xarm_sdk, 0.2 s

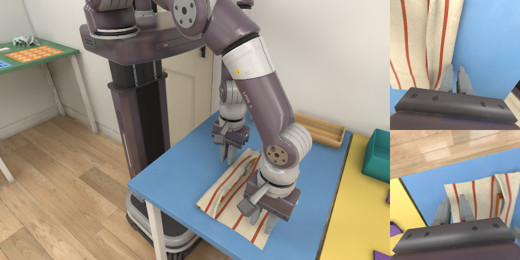R 563 -205 47, -1 0 -100, -100 -8 2, 24. L 376 -76 40, 0 1 -100, -100 -9 0, 14. Base. Camera 657 -536 518, -55 61 -58, 74 67 0
right.set_servo_cartesian([563.2, -205.1, 46.6, 179.1, -0.2, -85.6])
right.set_gripper_position(217)
left.set_servo_cartesian([376.3, -76.2, 40.4, -180.0, 0.7, -85.1])
left.set_gripper_position(126)
base.move(0.0, 0.0, 0.0)

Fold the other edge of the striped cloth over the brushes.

right.set_servo_cartesian([564.7, -204.9, 46.0, 179.5, 0.0, -85.6])
left.set_servo_cartesian([413.2, -72.2, 38.6, -180.0, 0.3, -85.0])
